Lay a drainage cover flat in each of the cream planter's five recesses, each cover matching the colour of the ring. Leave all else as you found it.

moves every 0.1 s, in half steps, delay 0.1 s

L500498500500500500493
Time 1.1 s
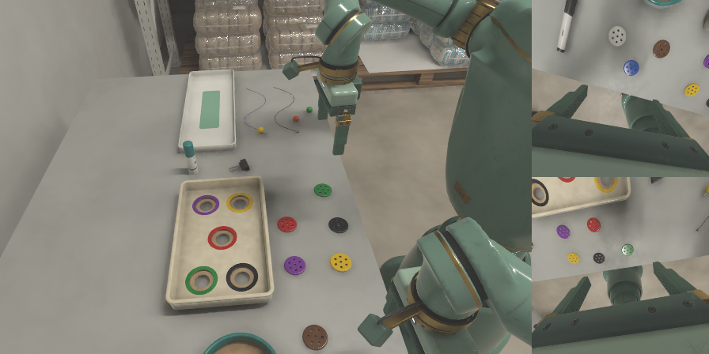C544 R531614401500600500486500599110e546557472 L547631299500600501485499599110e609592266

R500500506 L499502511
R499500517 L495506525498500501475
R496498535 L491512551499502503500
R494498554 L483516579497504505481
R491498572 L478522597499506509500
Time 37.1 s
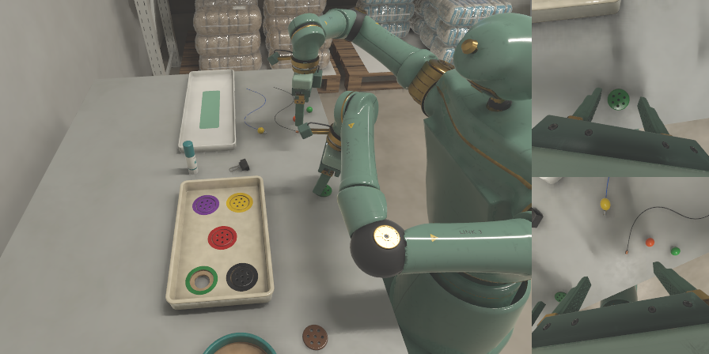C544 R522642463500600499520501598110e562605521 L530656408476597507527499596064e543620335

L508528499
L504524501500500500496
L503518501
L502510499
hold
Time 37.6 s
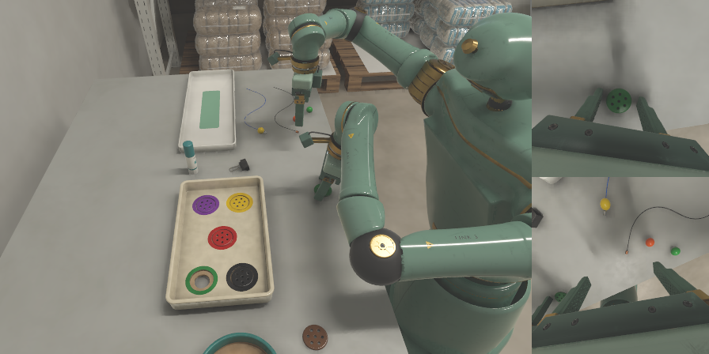C544 R522642463500600499520501598110e562605521 L531662408476597507527499596060e544626335

L502502499
L502502499500500500494
hold
L499502498498500501478
hold
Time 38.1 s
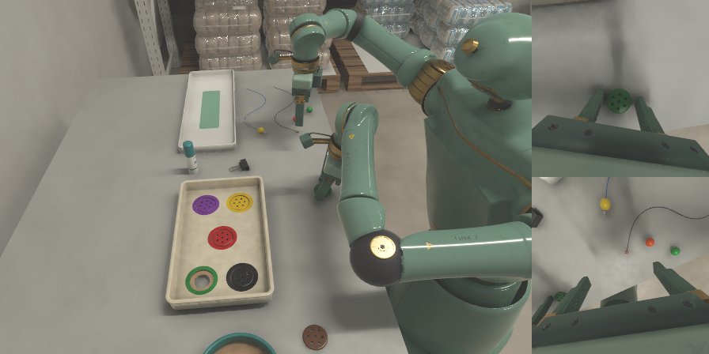C544 R522642463500600499520501598110e562605521 L531662408476597508527499596044e544626334

hold
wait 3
L502488499
L499468498
L491438492
L481422481e500446485
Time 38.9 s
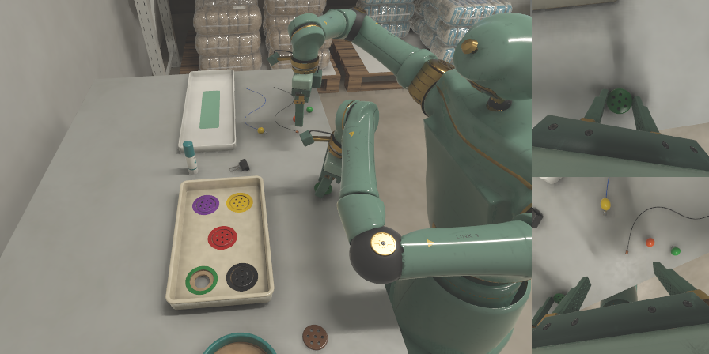C544 R522642463500600500520501598110e562605521 L531660408475597507527500596043e544623335

L459432458e502468468
L437456440e504492453
L425480427501500502500e505514448
L421494424e506526452
L421498422e508530458
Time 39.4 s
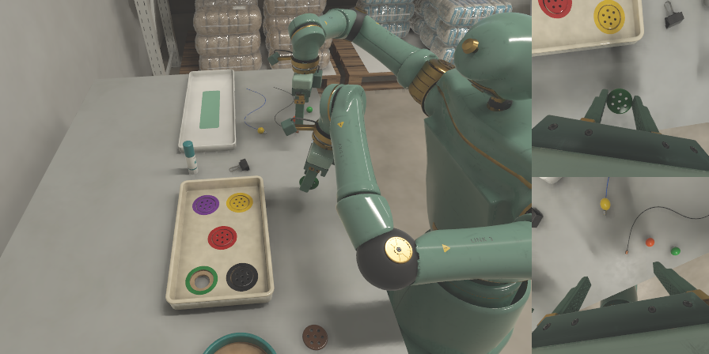C544 R522642463500600499520501598110e562605521 L519646396475597508527499596043e544617326

L419498423
L419500425499500504500
L419500425
L421500422e506526486
L421500422501500504500
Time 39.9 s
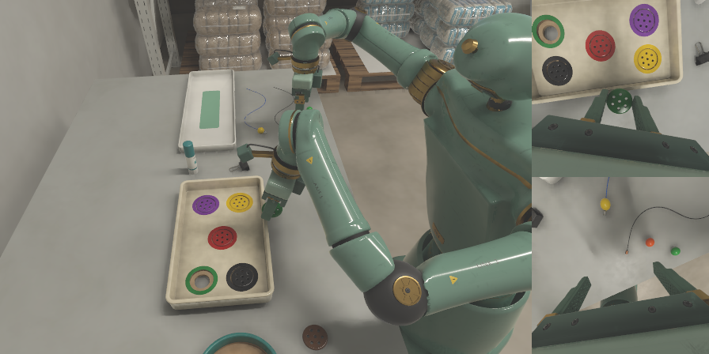C544 R522642463500600499520501598110e563605521 L497646376473596508527499596043e546624317

L421500424
L421500424
L420500427
L423502428499498504500
L431516436
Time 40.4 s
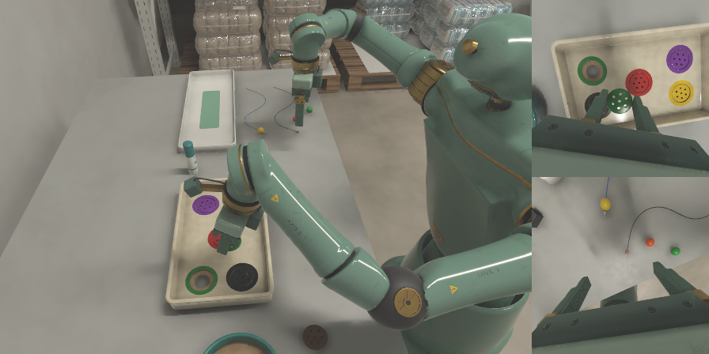C544 R522642463500600500520501598110e562605521 L476646356473596509528499596043e546626318

L446528448
L464532467
L483528486499500503500
L495522497
L498512501
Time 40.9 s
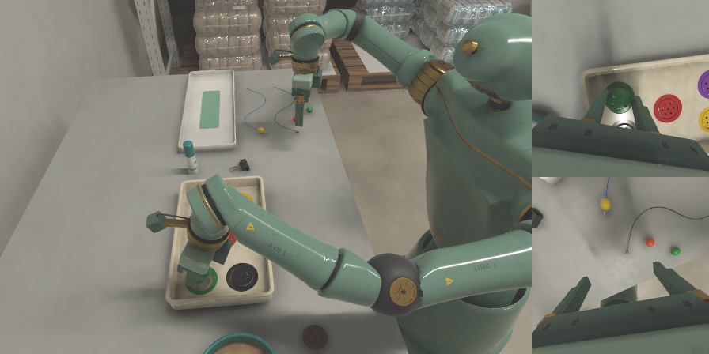C544 R522642463500600500520501598110e562605521 L464652344471595509527499596043e545625321

L501504502
hold
hold
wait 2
L502506499
L503512501
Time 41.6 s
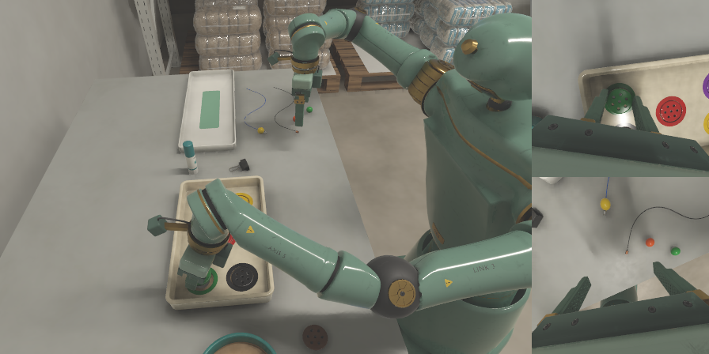C544 R522642463500600500520501598110e562605521 L463655344471595509527499596043e545626321

L503514501
L503512501
L502508499
L500504500
L500502500
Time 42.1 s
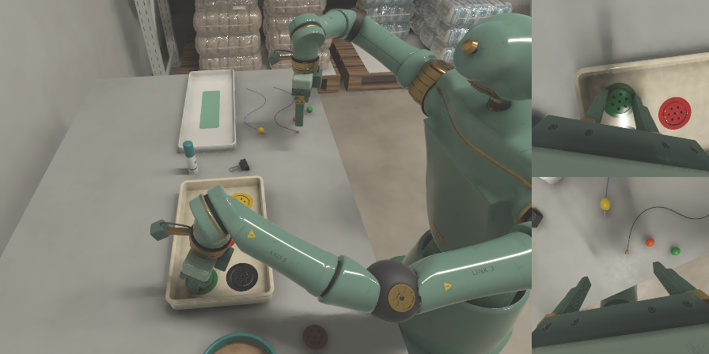C544 R522642463500600500520501598110e562605521 L464658344471595509527500596043e546628321

L503500501500500500512
hold
hold
hold
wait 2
L500488500
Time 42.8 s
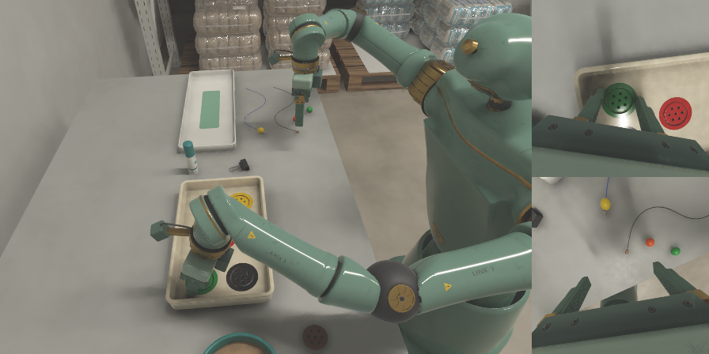C544 R522642463500600500520501598110e562605521 L464658344471595509527499596055e546628321

L503472501
L509444501
L521424502
L543418503
L563426505
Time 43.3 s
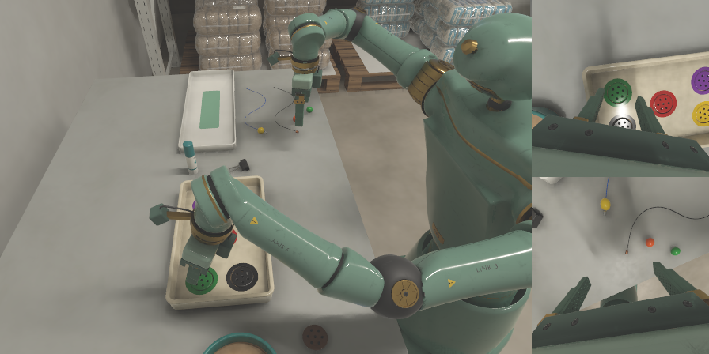C544 R522642463500600499520501598110e562605521 L467646345470595509527499596055e545624320

L577438505500500500500
L584450507
L580460506
L569468505
L552478505501500497500
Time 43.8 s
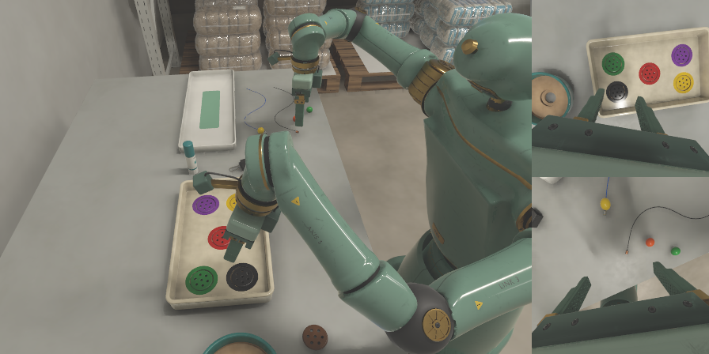C544 R522642463500600499520501598110e562605521 L486632347469595508527500596055e549621306

L535486504
L521492502
L513494500
hold
hold
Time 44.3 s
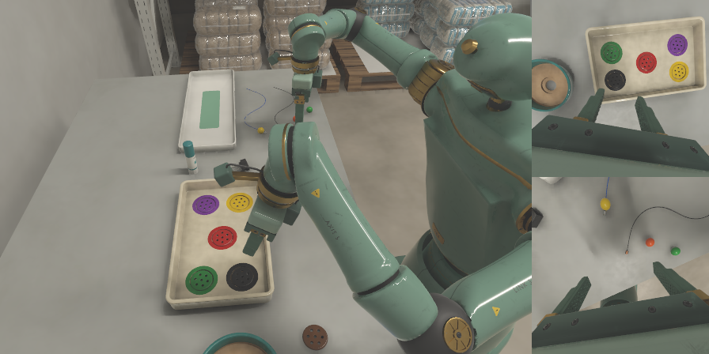C544 R522642463500600499520501598110e562605521 L493630347470595509527500596055e552617301

hold
hold
hold
hold
hold
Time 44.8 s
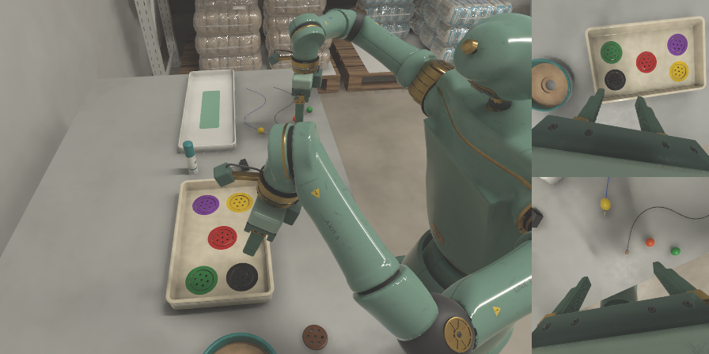C544 R522642463500600500520501598110e562605521 L493630347471595509527499596055e552617301

hold
hold
hold
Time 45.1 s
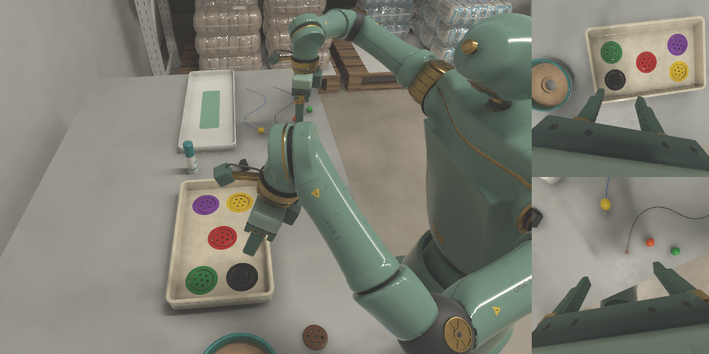C544 R522642463500600500520501598110e562605521 L493630347471595509527499596055e552617301

hold
hold
L502498499
done
